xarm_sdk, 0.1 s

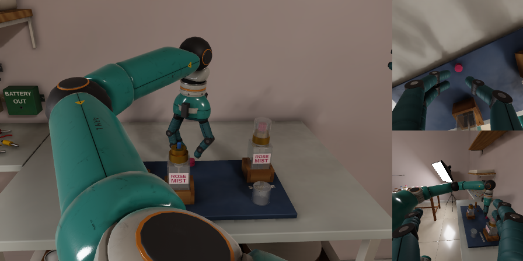R 456 -84 322, -14 99 -7, 99 14 2, 126, tips 0 -75 146, 12 74 147, -12 74 147. L 626 301 62, 1 5 -100, -29 -96 -5, 27, tips 0 23 146, 12 -21 146, -12 -22 147. Base. Camera -45 196 430, 90 12 -42, 14 -99 2
right.set_servo_cartesian([456.1, -84.0, 321.8, 162.0, -85.9, 116.2])
right.set_gripper_position(850)
right.move_thumb(0.0, -74.9, 145.6)
right.move_index(11.5, 73.6, 146.7)
right.move_middle(-11.5, 73.6, 146.7)
left.set_servo_cartesian([626.3, 300.9, 62.4, -177.3, 0.4, -16.8])
left.set_gripper_position(184)
left.move_thumb(0.0, 22.9, 145.6)
left.move_index(11.5, -21.1, 146.2)
left.move_middle(-11.5, -21.9, 147.1)
base.move(0.0, 0.0, 0.0)

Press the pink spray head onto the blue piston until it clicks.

left.set_servo_cartesian([635.7, 297.4, 53.4, -176.8, -0.1, -16.3])
left.move_thumb(0.0, 22.8, 145.6)
left.move_index(11.5, -21.5, 146.3)
left.move_middle(-11.5, -21.8, 147.2)
base.move(0.1, 0.1, 0.0)
